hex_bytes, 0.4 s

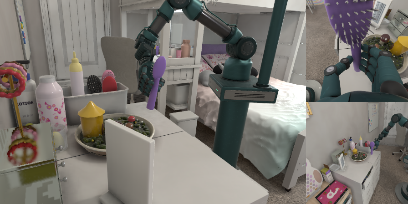R 9 242 823, 20 47 -86, -95 -12 -29, 18, tips 0 -19 143, 35 16 146, 12 18 147, -12 16 146, -35 13 146. Camera 384, 1 35 94, 100 -3 0

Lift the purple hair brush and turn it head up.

6297FE6FA7349929FFF93800800800800800800800800800800800800800800800
